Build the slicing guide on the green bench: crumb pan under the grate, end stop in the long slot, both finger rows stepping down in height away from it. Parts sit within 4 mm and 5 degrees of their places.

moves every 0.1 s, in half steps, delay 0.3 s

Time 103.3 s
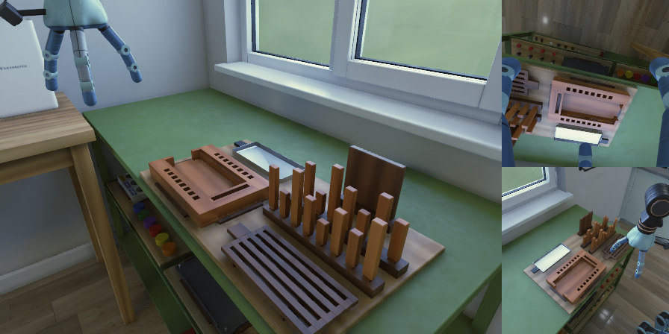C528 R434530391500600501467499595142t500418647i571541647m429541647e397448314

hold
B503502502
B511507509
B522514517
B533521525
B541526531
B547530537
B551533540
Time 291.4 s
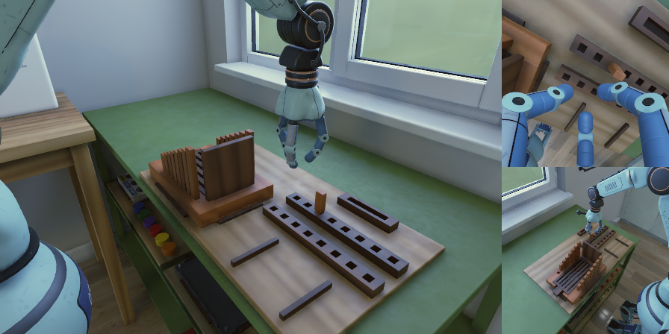C528 R527574402500600502558502419031t500476647i520512647m479512647e462464368

R511546497
R503536499
R500524500
hold
hold
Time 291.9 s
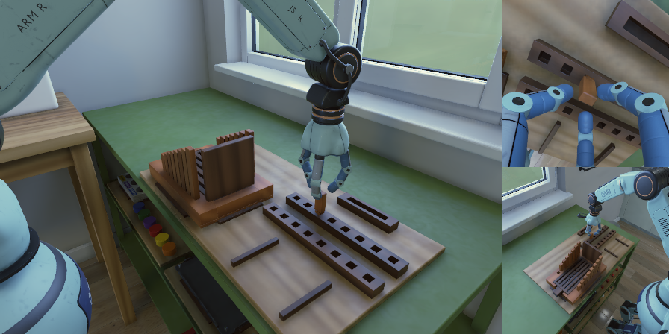C528 R537588398500600501558501419031t500476647i520512647m479512647e473475370

R500500500
hold
Rt500505500i495497500m505497500
R499498502
Rt500505500i495497500m505497500
R500498500498500499500t500505500i495497500m505497500
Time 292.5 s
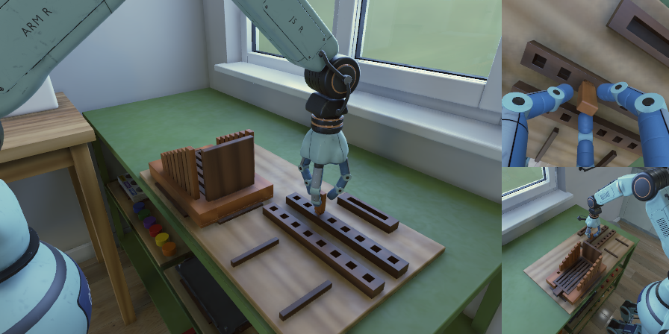C528 R537592398500600501558501419031t500476647i520512647m479512647e474476370

R500500500t500502500i497498499m503498499
Rt500505498i493496497m507496497
Rt500501499i497499498m503498498
Rt500504498i493497497m506497497
hold
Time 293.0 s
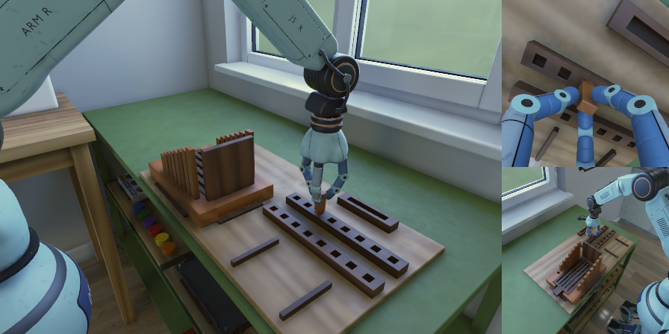C528 R537592398501600500558500419017t500484647i514508647m486508647e474476371

hold
R500490500t500503499
R499480502i495498498
R495472509m506498498
R487468521497500501500
R474470542493500502500
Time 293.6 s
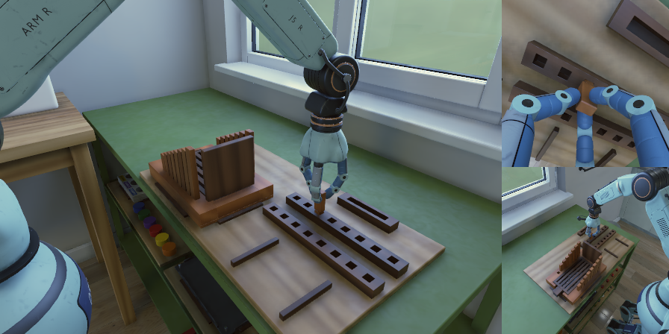C528 R537591398501600500558500419014t500485646i513506646m486507646e474476370

R464472564491500501500
R455474578491500501500
R448472587491500501500
R446472592489500501500
R448472593489502501500
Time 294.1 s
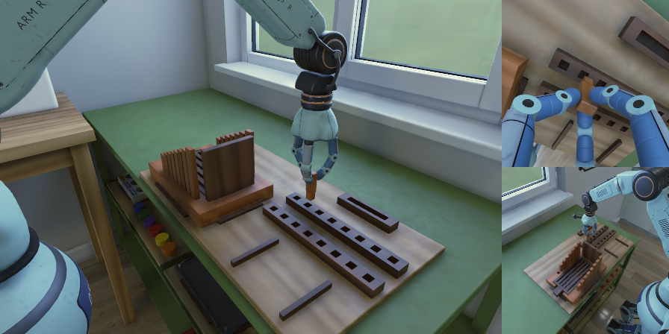C528 R532583407500600496558497419014t500485646i513506646m487507646e469472374

R449474591491502503500
R448476589491500503500
R443480589491500503500
R439486590489500501500
R437490587489500501500
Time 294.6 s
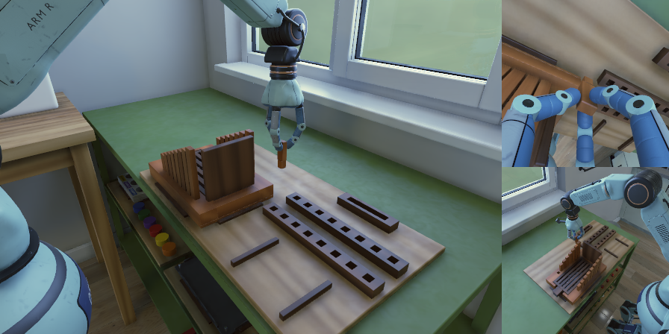C528 R517576431498599487558490419013t500485646i513506646m487507646e462474387

R436492587491500503500
R430496585491500503500
R428500578491500501500
R424512564491500501500t500502499i494498497m507498497
R423524545491500501500
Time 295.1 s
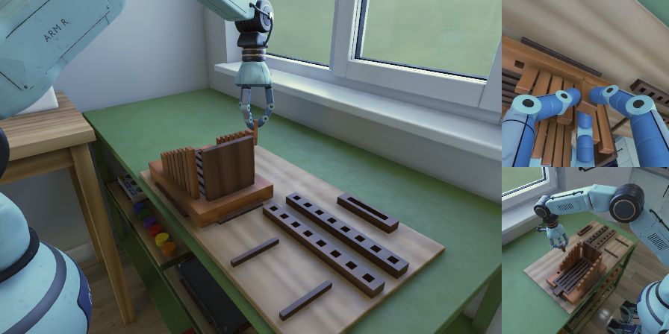C528 R500571455497597477558483420013t500485646i513506646m487507646e455484402

R435534520491500501500
R451538497493500502500
R468534490
R482524490497500501500
R494512494
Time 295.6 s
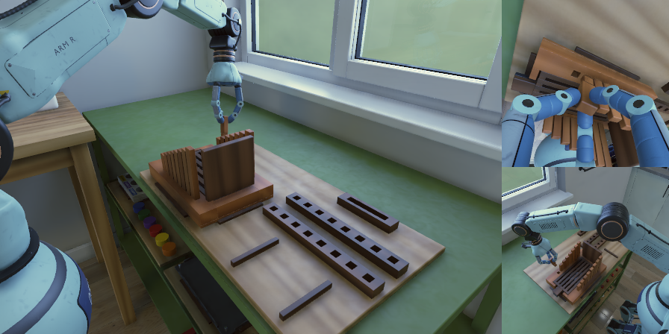C528 R481575470496595469558477422013t500485646i513506646m487507646e447494414

hold
hold
hold
R504508493502502501500
R506516487504504501500
